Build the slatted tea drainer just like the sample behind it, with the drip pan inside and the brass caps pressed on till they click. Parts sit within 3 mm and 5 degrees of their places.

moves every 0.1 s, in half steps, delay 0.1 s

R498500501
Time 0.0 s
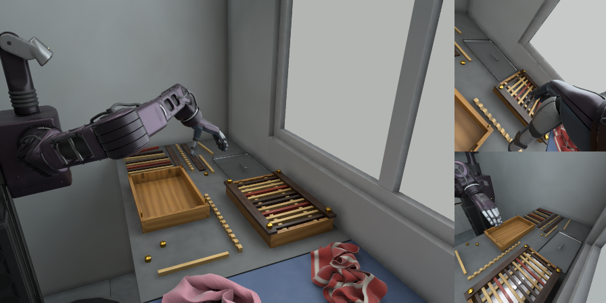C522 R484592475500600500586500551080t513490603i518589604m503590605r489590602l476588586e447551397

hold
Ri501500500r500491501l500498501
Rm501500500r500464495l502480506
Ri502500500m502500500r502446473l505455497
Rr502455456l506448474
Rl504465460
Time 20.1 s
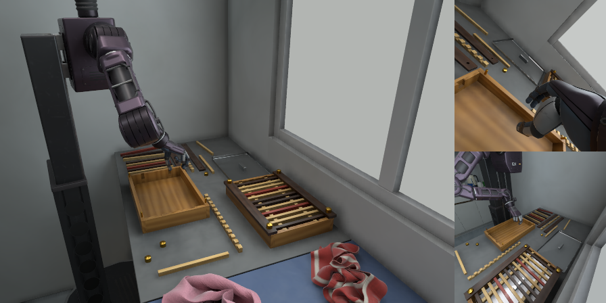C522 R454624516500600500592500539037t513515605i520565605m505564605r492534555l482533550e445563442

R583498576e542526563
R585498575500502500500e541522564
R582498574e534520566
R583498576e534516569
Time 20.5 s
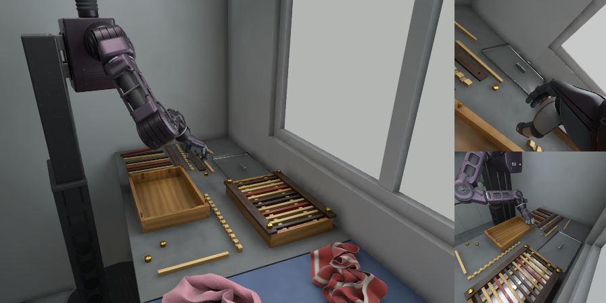C522 R471624530499600500592501539037t513514605i520565605m505564605r492534555l482533550e453568454

R583500576e535514573
R583500576500502497500e533510575
R581500573e531506576
R577504571e529502575
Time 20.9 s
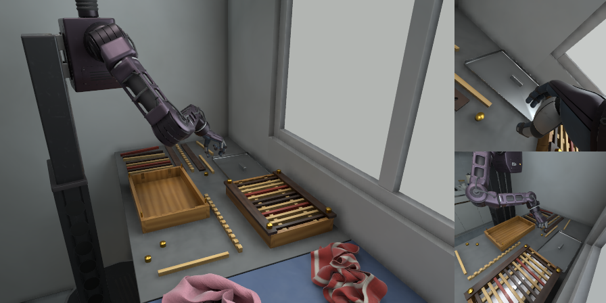C522 R488624545500600499593501538037t513514605i520565605m505564605r492534555l482533550e460571469

R574510567e524500576
R569516564e520498577
R563524558500502500500e513498577
R557534553e507498576
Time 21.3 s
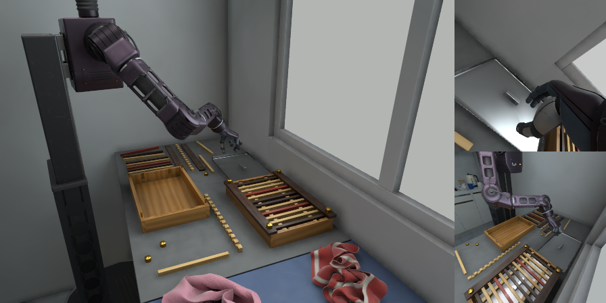C522 R503626558500600500593500537037t513514605i520565605m505564605r492534555l482533550e465571484

R546546544e500500569
R533556533e494502561
R517552517500500497500e490506544
R506542505e488506528
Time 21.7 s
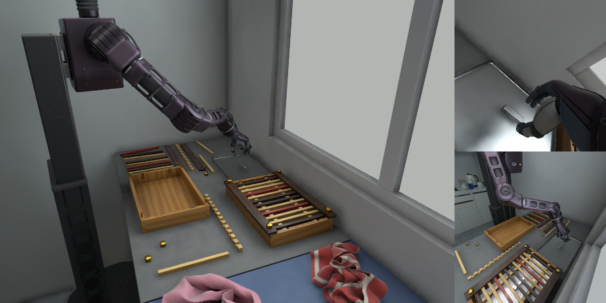C522 R514634567499600499593501537037t513514605i520565605m505564605r492534555l482533550e466571499

R498526501
hold
hold
hold
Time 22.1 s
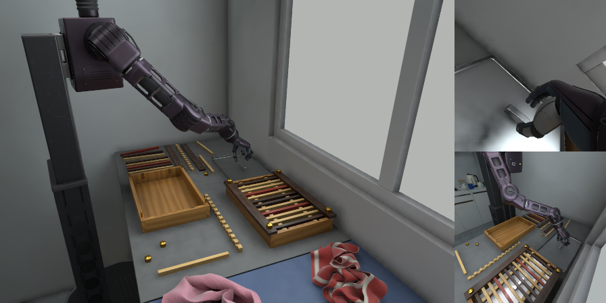C522 R515640568500600500593500537037t513514605i520565605m505564605r492534555l482533550e464572503

hold
hold
R497498500
R496498498
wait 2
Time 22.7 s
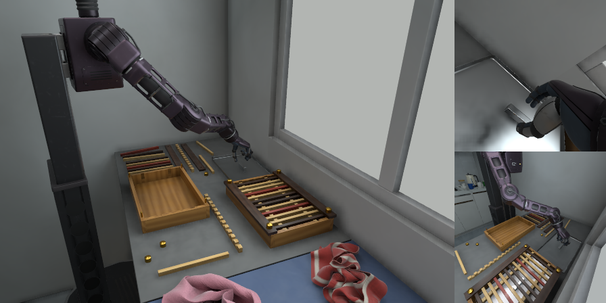C522 R514640568500600500593500537037t513514605i520565605m505564605r492534555l482533550e464572503

hold
R497508502
R497518502
R497526502
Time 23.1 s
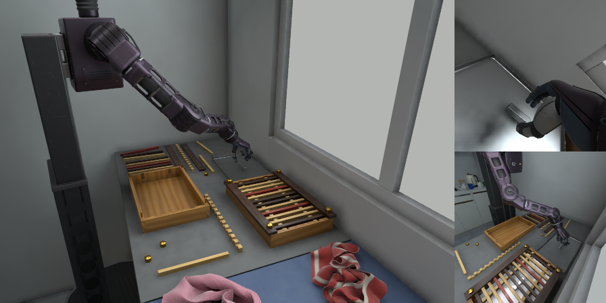C522 R514641568500600500593500536037t513514605i520565605m505564605r492534555l482533550e464572503

R498526501
R498524501
R498520501
R498512501
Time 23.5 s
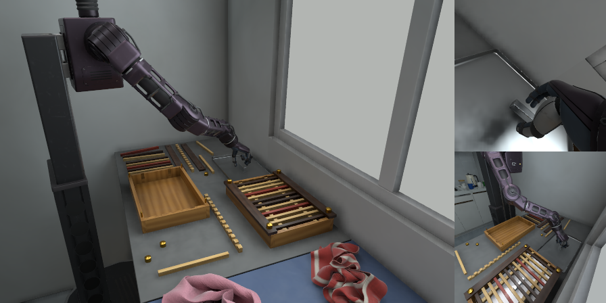C522 R514646568500600500593500537037t513514605i520565605m505564605r492534555l482533550e462573506

hold
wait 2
Rt500506500i500495500m500495500
hold
Rt500506500m500495500
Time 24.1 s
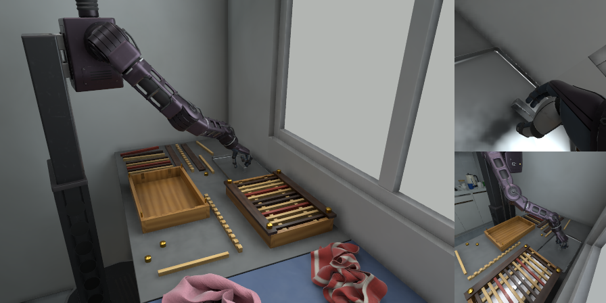C522 R514648568500600500593500537036t513515605i520564605m505564605r492534555l482533550e462573507

Rt500505500i500495500m500495500
Rt500505500m500495500
Rt500505500i500496500m500495500
Rt500505500i500495500m500500499
